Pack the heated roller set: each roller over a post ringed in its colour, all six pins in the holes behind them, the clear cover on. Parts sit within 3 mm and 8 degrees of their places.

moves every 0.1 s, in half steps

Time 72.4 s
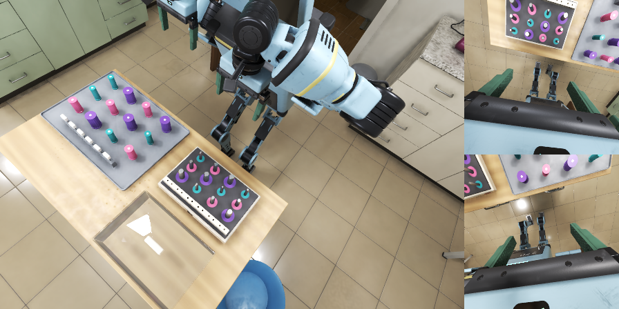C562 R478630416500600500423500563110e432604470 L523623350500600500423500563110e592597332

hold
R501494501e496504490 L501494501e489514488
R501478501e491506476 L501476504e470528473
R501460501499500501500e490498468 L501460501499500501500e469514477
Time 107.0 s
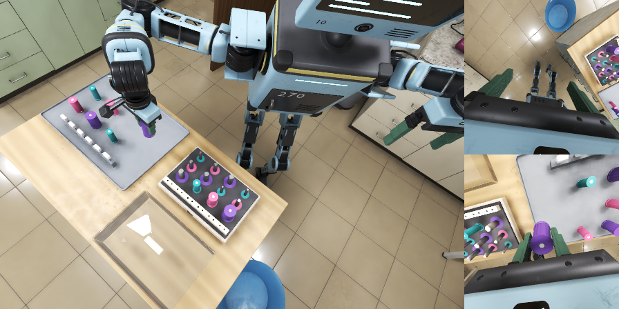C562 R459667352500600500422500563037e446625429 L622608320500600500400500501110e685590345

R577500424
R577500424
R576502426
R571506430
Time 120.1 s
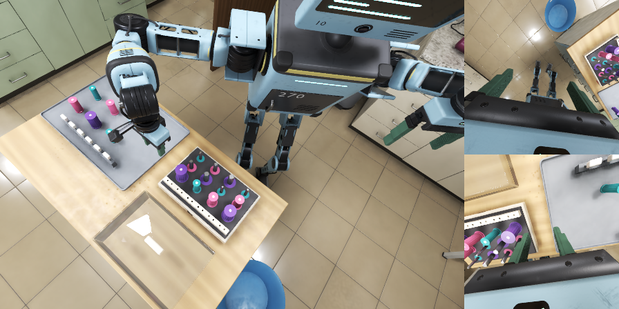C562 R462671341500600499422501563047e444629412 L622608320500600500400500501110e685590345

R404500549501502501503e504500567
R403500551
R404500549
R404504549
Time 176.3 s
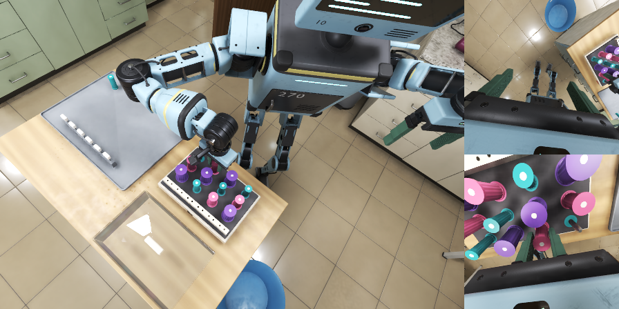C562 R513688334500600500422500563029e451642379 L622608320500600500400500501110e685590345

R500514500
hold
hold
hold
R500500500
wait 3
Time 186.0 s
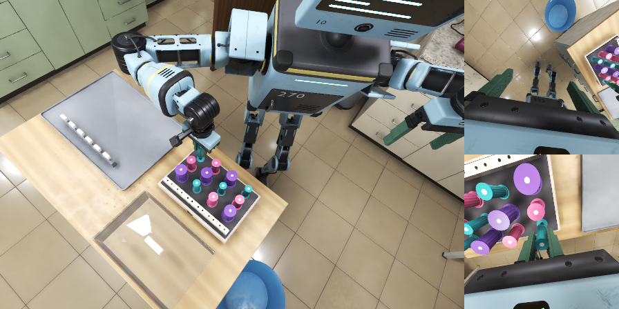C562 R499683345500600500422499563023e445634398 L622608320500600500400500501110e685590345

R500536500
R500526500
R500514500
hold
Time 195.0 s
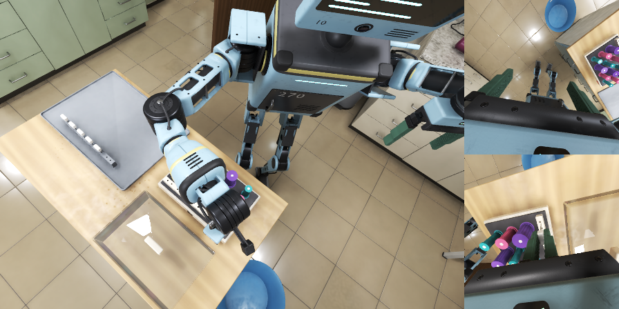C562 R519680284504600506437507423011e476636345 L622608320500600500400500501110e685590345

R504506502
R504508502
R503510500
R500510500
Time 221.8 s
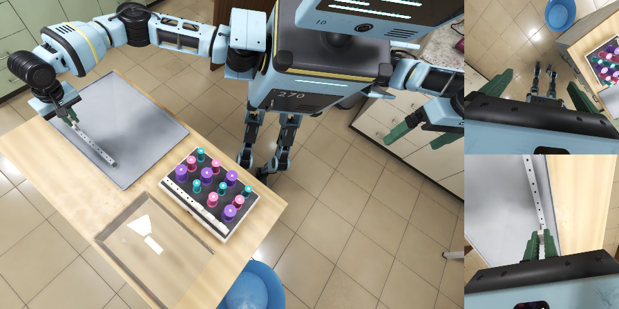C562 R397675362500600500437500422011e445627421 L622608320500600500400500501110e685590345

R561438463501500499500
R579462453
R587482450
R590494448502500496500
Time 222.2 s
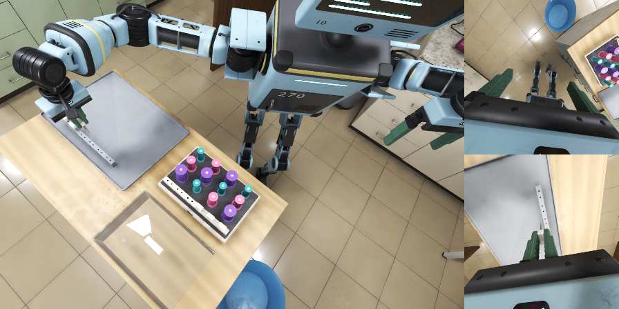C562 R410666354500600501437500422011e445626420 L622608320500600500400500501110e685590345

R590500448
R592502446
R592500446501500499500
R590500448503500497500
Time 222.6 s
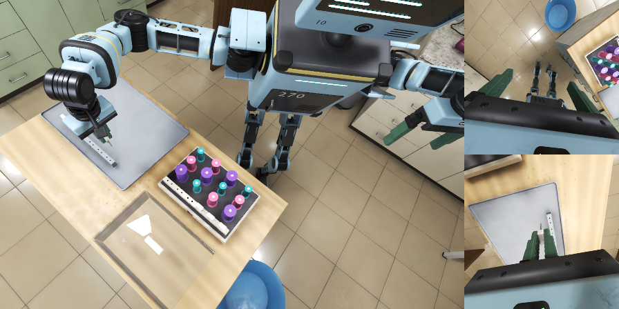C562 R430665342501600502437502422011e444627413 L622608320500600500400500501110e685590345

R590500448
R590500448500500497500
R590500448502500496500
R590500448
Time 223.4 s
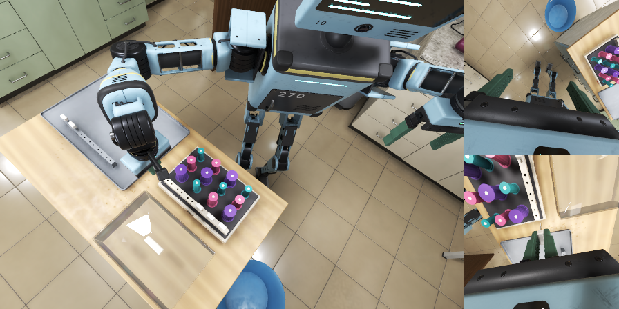C562 R469665319504600505437506422011e448632385 L622608320500600500400500501110e685590345

R587502448500500497500e529508425
R589508449e533508427
R583518452
R555546469
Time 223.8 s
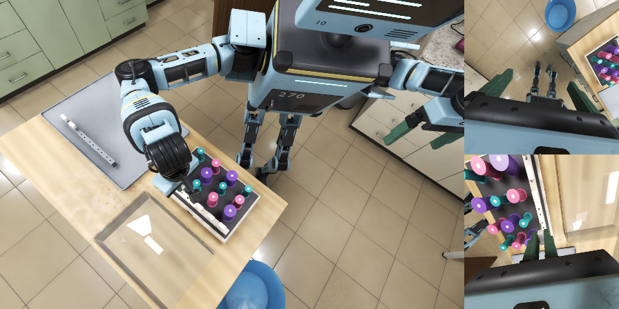C562 R490667306504600505437507422011e455634370 L622608320500600500400500501110e685590345

R525566486500500500500
R506560495
R501542499
R500522500
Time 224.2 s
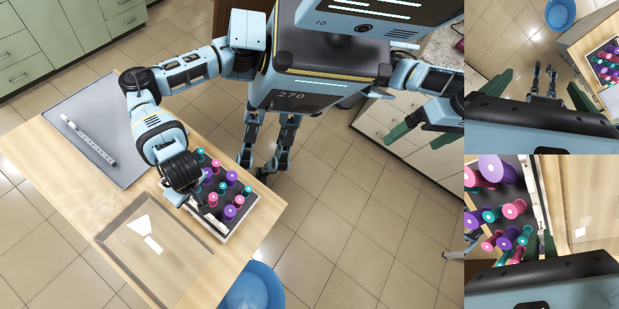C562 R493679304504600505437507423011e456638368 L622608320500600500400500501110e685590345

hold
hold
R499500501
hold
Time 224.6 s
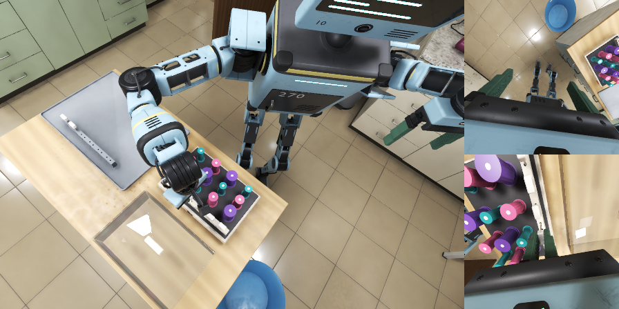C562 R493680305504600505437507423011e456639369 L622608320500600500400500501110e685590345

hold
hold
R498504504
R498508504
R499510501
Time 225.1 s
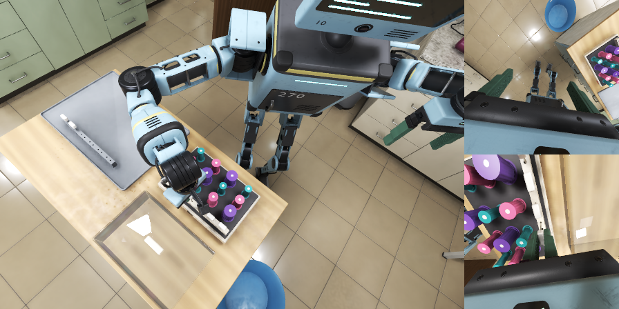C562 R493681305504600505437507422011e455639369 L622608320500600500400500501110e685590345

R500510500
R500510500
R500510500
R500510500
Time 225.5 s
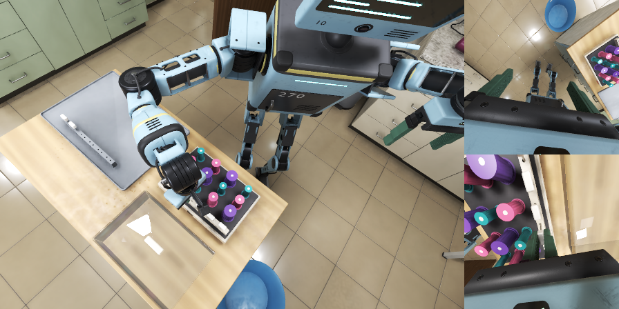C562 R493683305504600505437507423011e455640369 L622608320500600500400500501110e685590345

R500510500
R500510500
R499510499
R499510499
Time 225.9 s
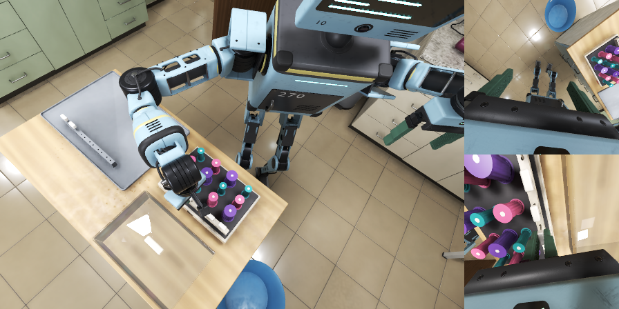C562 R493685305505600505437507422011e455640370 L622608320500600500400500501110e685590345

hold
R499504499
hold
hold
hold
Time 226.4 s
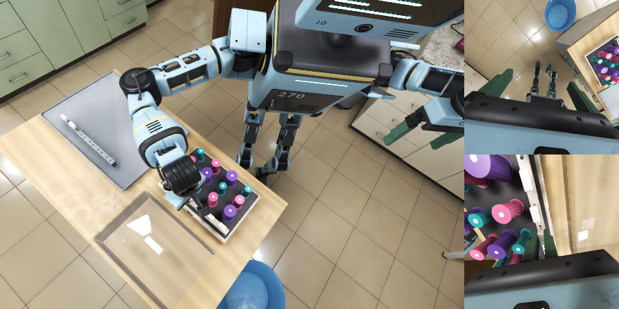C562 R493686305505600506437507422011e455641370 L622608320500600500400500501110e685590345

R499500499499500501513
hold
hold
R500500500500500500500
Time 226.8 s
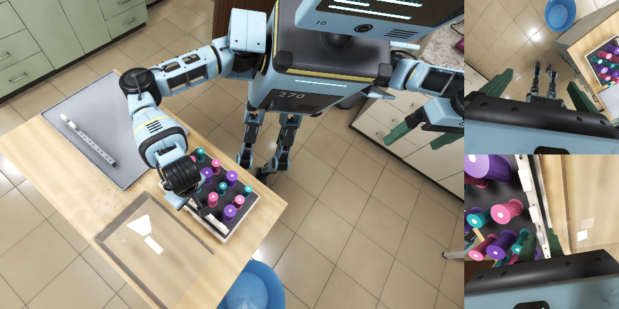C562 R493686305504600505437507422024e455641370 L622608320500600500400500501110e685590345

R500484500
R500458500
R484440509
R456438526
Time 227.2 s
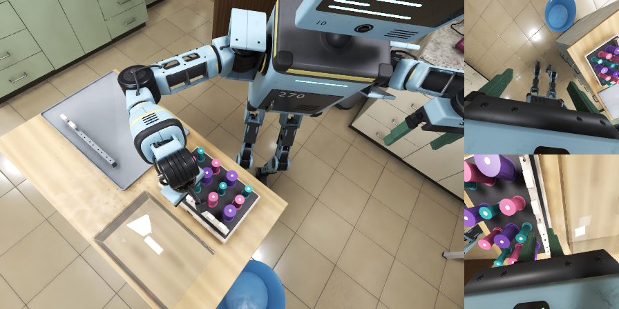C562 R490677306504600505437506422024e455638370 L622608320500600500400500501110e685590345

R432452541
R414476551
R407494558499500501500
R404500558
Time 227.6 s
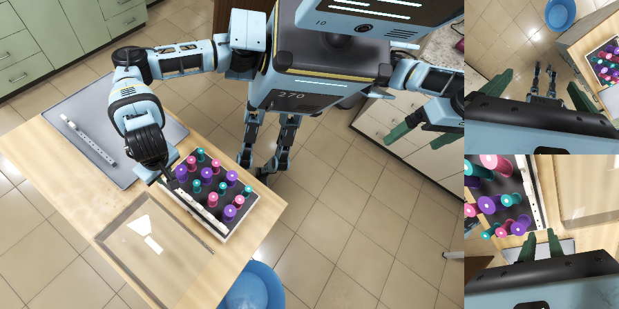C562 R472672318504600504437506422024e448635385 L622608320500600500400500501110e685590345

R405500556499500501504
R405500556
R405500556500500503505
R405500556
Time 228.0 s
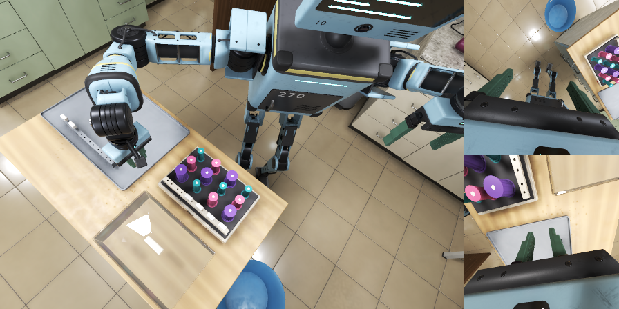C562 R454672329503600503437505422030e445631402 L622608320500600500400500501110e685590345

R404500558499500501500
R405500556
R404500558499500501504e500488551
R405500556498500504500e502492544
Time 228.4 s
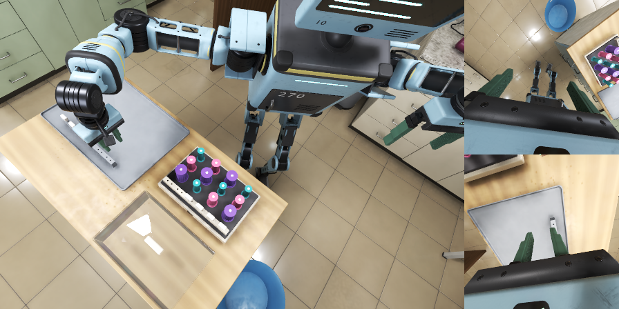C562 R431672343503600502437503422034e444627415 L622608320500600500400500501110e685590345

R405500556e504494540
R405502556499500501500e503498530
R404502555499500501500e503494521
R402502556e503494516
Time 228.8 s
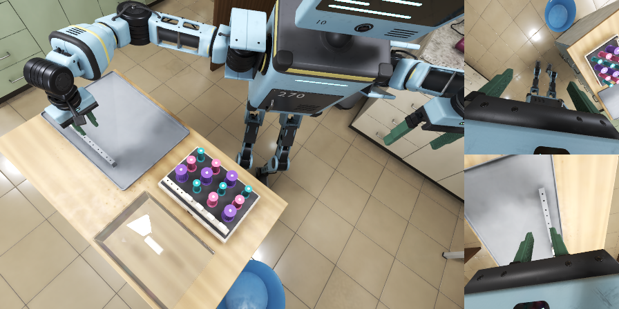C562 R410672355502600501437502422034e445626422 L622608320500600500400500501110e685590345

R405508556500500503503e502502509
R407516555497500503500
R418536550
R433558539
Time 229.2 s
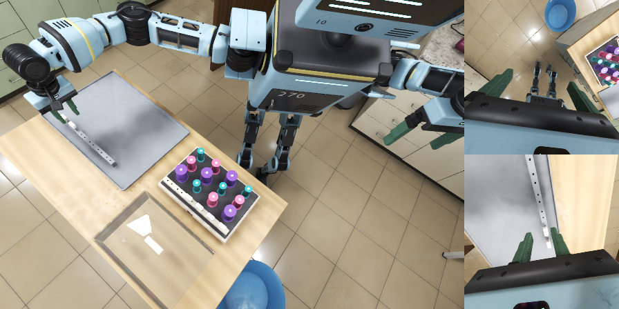C562 R391678367501600499437500422037e445626422 L622608320500600500400500501110e685590345

R455566525
R478560512
R493540504
R500518500
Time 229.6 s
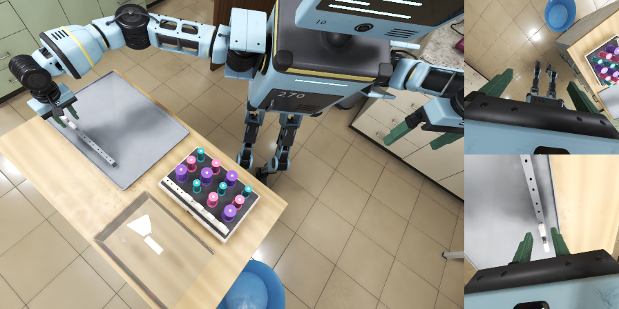C562 R387689370501600500437500422037e445628420 L622608320500600500400500501110e685590345

R501504499
hold
hold
R500514497501500501495
R500528497501500501485
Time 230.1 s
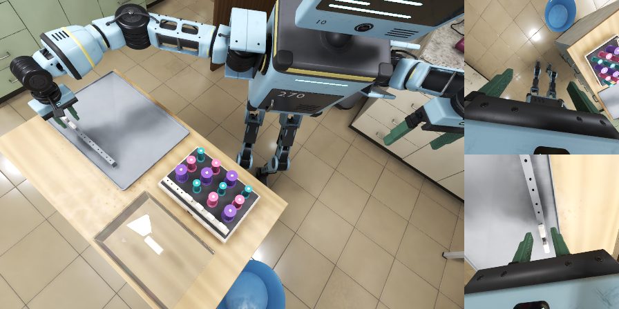C562 R387689370500600500437500422037e445628419 L622608320500600500400500501110e685590345

R501532499500500500500
R500526500
R500514500
hold
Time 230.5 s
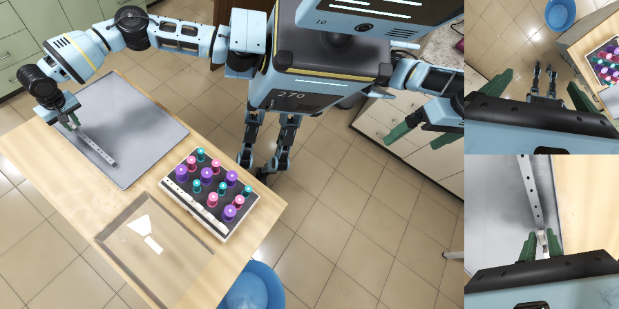C562 R387695369500600500437500422022e444628419 L622608320500600500400500501110e685590345

hold
R500500500500500500478
hold
hold
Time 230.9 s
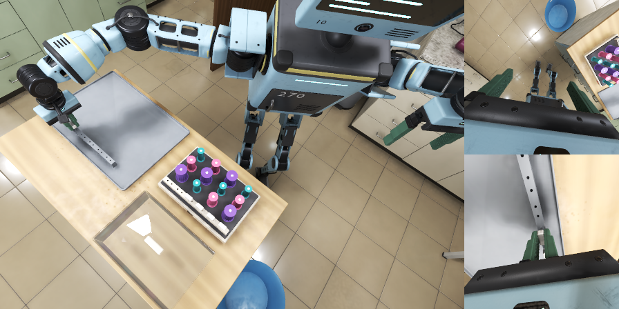C562 R387695369500600500437500422011e444628419 L622608320500600500400500501110e685590345

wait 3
R500498500
R500484500
R500468500
R501448501
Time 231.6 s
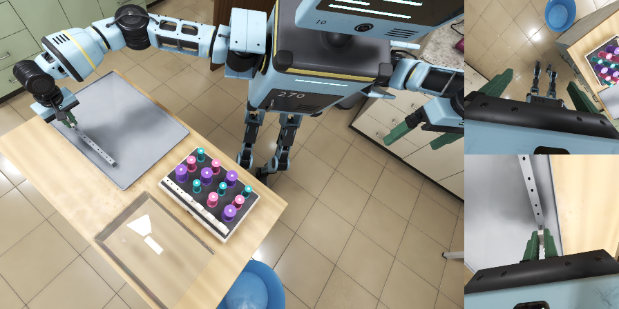C562 R387690369500600500437500422011e445628419 L622608320500600500400500501110e685590345

R503432500
R506414497
R516404491
R544418474
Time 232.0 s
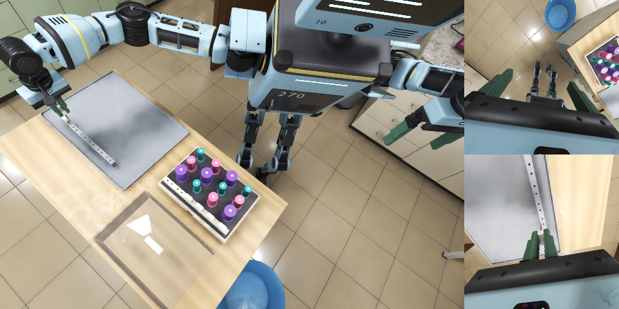C562 R390672368500600500437500422011e445626420 L622608320500600500400500501110e685590345

R570440458501500499500e502500509
R589466449e501504507
R596486442
R599496442502500496500
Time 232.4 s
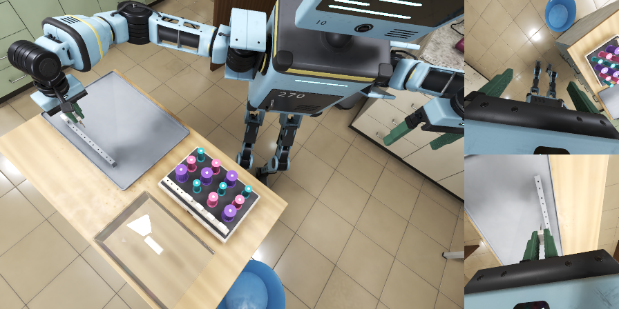C562 R408665357500600501437500422011e445626422 L622608320500600500400500501110e685590345

R599500442
R600502441503500497500
R600502441503500497500
R599502442502500496500
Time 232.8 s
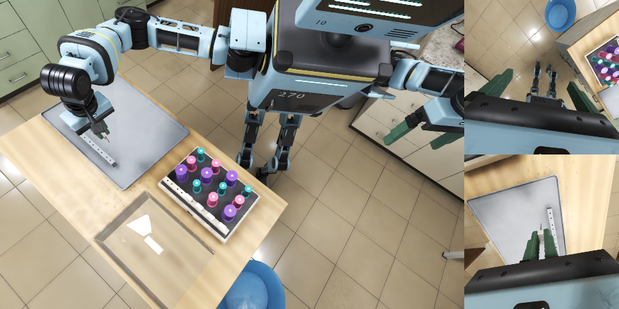C562 R427665345501600502437503422011e444627417 L622608320500600500400500501110e685590345

R598502444502500496500
R598500444
R599500442501500499500
R599500442503500497500
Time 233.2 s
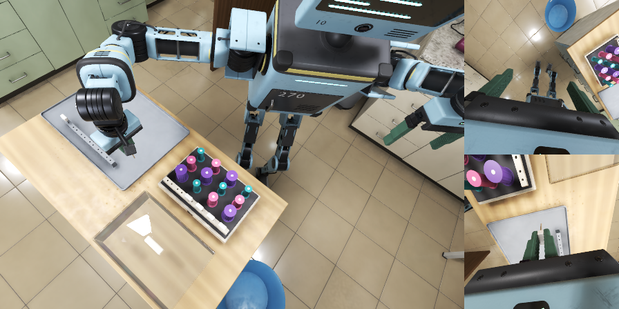C562 R451665332503600504437505423011e444629405 L622608320500600500400500501110e685590345

R598500444
R596500442e512512427
R598500444500500497500
R598504444
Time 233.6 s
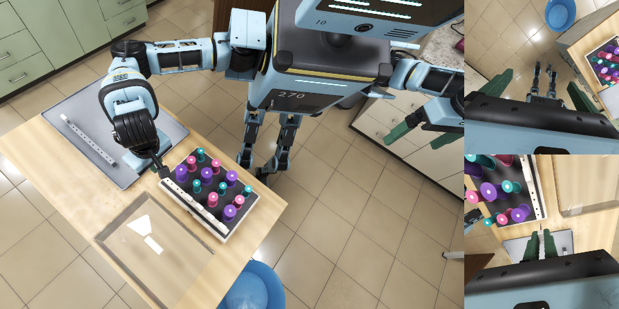C562 R472665319504600505437506423011e447632388 L622608320500600500400500501110e685590345

R590516448
R564542461
R536566478
R515564492
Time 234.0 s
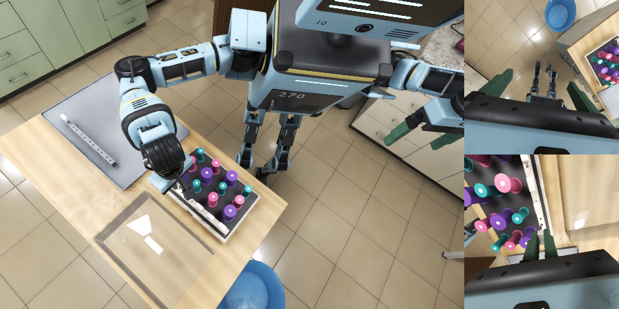C562 R484676312504600505437507423011e451637377 L622608320500600500400500501110e685590345

R504546499
R499524501
hold
R500500500
hold
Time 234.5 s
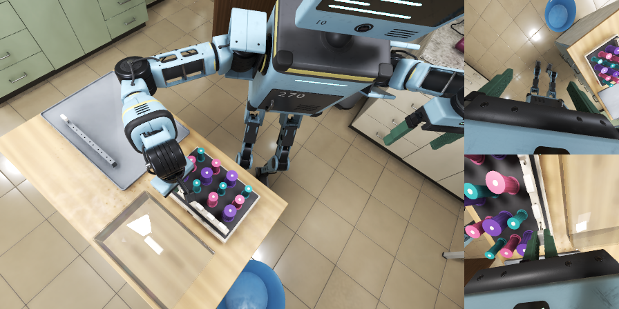C562 R484680312504600505437507423011e451638378 L622608320500600500400500501110e685590345

hold
R501502501
R504504502
R501508501
R500510500
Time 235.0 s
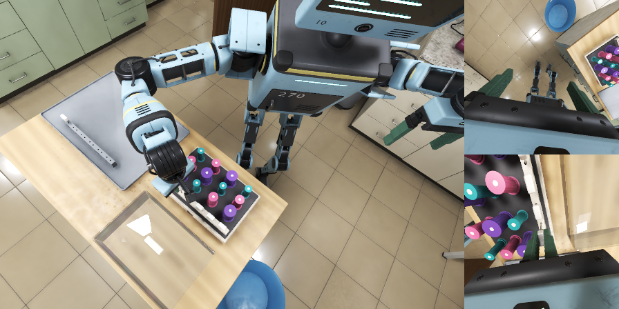C562 R485681312504600505437507423011e451639378 L622608320500600500400500501110e685590345

R500510500
R500510500
R500510500
R500510500
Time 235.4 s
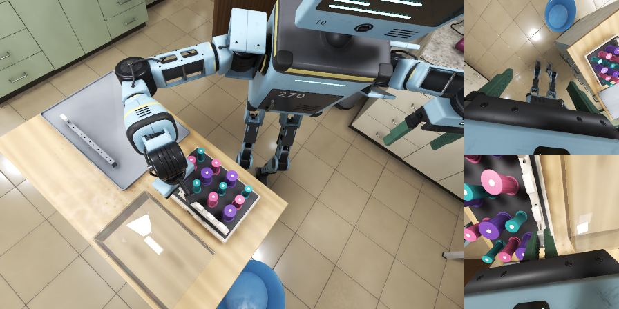C562 R485683312504600505437507423011e451639378 L622608320500600500400500501110e685590345

R500510500
R500510500
R499510499
R499508499
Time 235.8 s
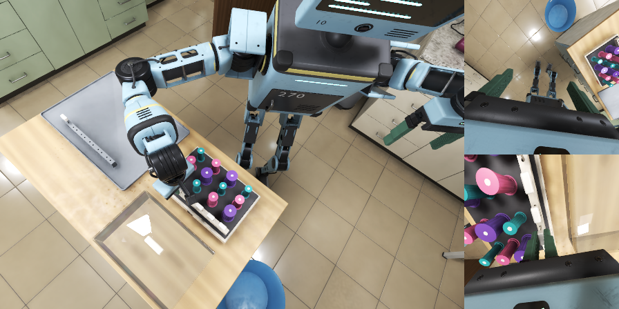C562 R485685312504600505437507423011e451640378 L622608320500600500400500501110e685590345

R499506499
hold
hold
hold
R499500499500500500513
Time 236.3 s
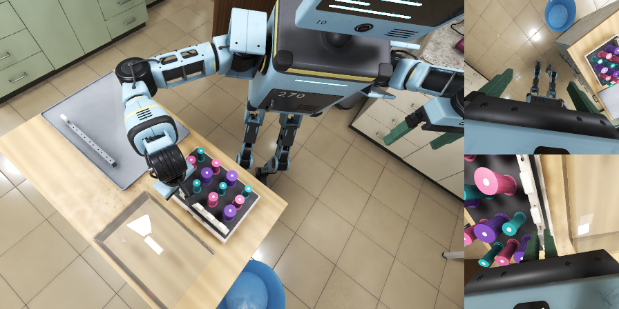C562 R485686312505600505437507423011e451640378 L622608320500600500400500501110e685590345

hold
hold
hold
R501486501
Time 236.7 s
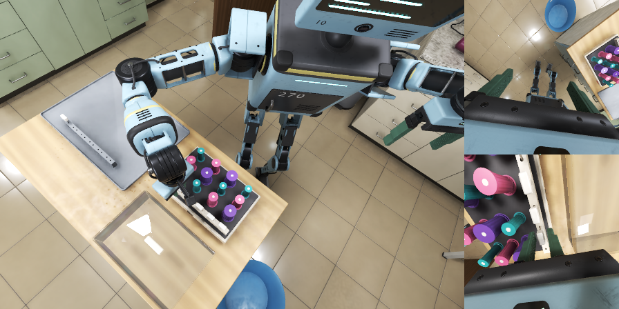C562 R485686312505600505437507423024e451640378 L622608320500600500400500501110e685590345

R501460501e499480499
R484440509e495478507
R456436526e486476532
R430454542
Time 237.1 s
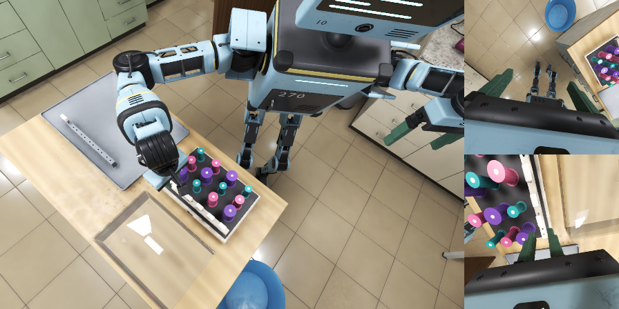C562 R479674316505600505437507423024e450636381 L622608320500600500400500501110e685590345

R414476551499500501500
R405492556
R404500558
R405500556499500501504
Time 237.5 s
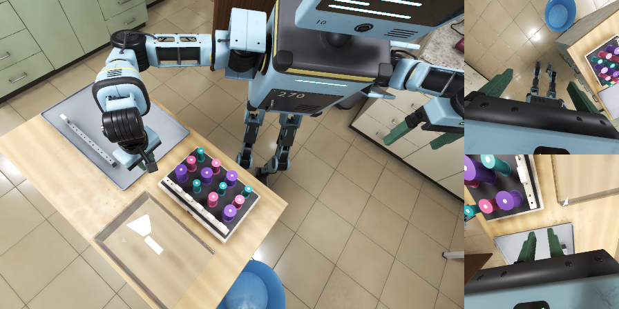C562 R458672328504600504437506422025e445632398 L622608320500600500400500501110e685590345

R405500556
R402500556500500503500
R402500556500500503500
R404500558499500501504
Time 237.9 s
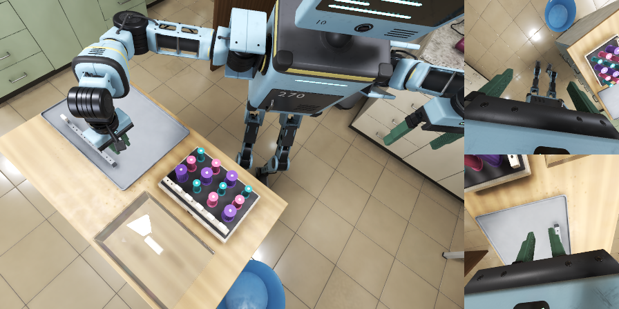C562 R438672340503600503437504422032e444628413 L622608320500600500400500501110e685590345

R405500556497500503500
R405500556e504494540
R405500556
R404500558500500503504
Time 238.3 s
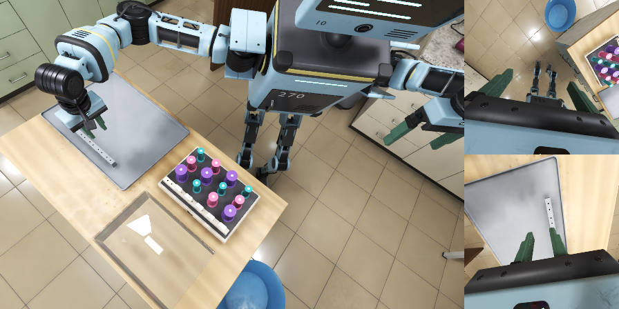C562 R420672351502600502437503422032e445626422 L622608320500600500400500501110e685590345

R404500558
R404502558499500501500
R405502556497500503500
R404508555
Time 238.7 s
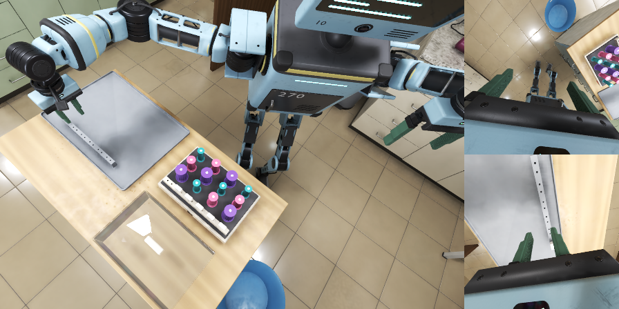C562 R399672364501600501437501422036e445624424 L622608320500600500400500501110e685590345

R405518554
R416536547500500503500
R432558538
R453566526
